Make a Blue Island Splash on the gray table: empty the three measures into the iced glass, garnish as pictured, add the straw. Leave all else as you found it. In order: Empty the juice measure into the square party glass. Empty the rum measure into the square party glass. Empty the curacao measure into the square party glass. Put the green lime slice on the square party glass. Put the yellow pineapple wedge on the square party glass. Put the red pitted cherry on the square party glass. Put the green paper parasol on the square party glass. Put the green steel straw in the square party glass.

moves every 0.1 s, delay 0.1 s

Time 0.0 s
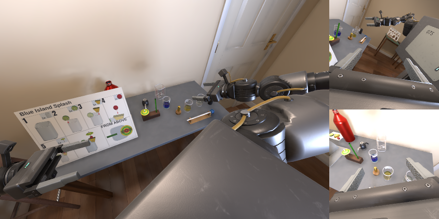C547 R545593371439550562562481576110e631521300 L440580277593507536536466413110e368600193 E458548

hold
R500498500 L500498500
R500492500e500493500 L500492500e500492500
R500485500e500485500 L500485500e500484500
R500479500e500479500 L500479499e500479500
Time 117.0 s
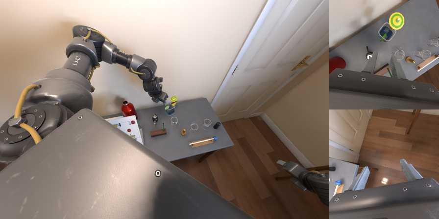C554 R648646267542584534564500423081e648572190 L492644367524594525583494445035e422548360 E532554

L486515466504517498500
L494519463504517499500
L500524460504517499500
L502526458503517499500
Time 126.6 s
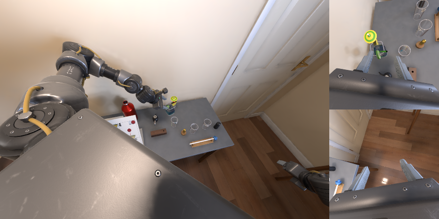C554 R648646267542584534564500423081e648572190 L501645367551579534515531406055e410558356 E532554

L499471490485489497513
L499470490486489497500
L500471490486490497500
L500479493490493497500
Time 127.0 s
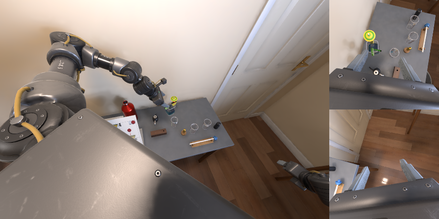C554 R648646267542584534564500423081e649572190 L500631362551582524533507406080e407547355 E532554

L500491497495497499500
L500499500499499500500e502496501
Le503495501
hold
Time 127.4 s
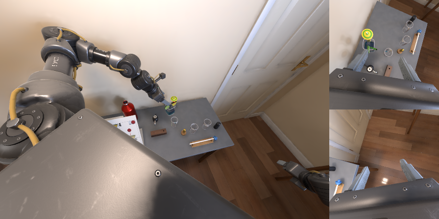C554 R648646267542584534564500423081e649572190 L500627361552583521538500407080e407546355 E532554

hold
hold
hold
hold
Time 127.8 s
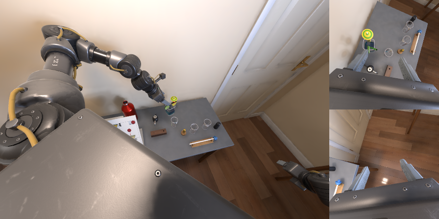C554 R648646267542584534564500423081e648573190 L500627361552583521538500407080e407545355 E532554

hold
hold
hold
hold
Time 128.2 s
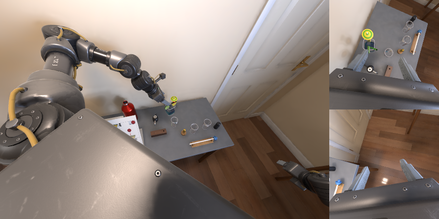C554 R648646267542584534564500423081e648572190 L501627361552583521538500407080e407545355 E532554

hold
hold
hold
hold
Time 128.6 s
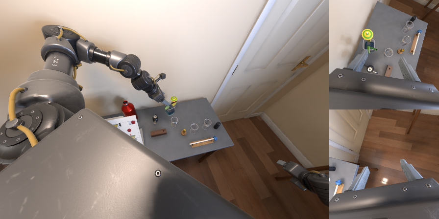C554 R648646267542584534564500423081e648572190 L501627361552583521538500407080e407545355 E532554

hold
hold
hold
hold
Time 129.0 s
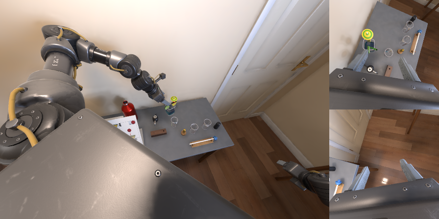C554 R648646267542584534564500423081e648572190 L501627361552583521538500407080e407545355 E532554

done
